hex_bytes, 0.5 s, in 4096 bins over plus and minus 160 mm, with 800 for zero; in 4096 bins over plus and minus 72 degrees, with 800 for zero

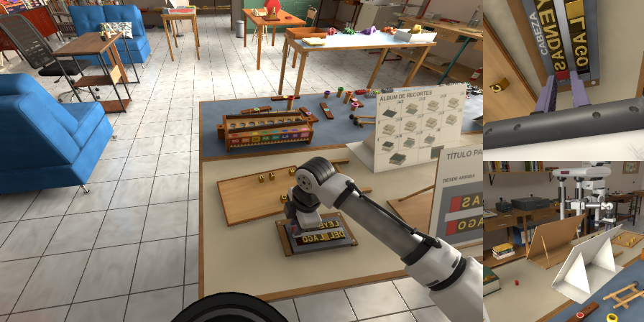R 159 548 302, 0 100 1, 15 1 -99, 22. Base. Head -8 43. Camera 597, 0 69 73, 100 0 0

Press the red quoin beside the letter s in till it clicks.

7F680081F800800800FEF800800800800800
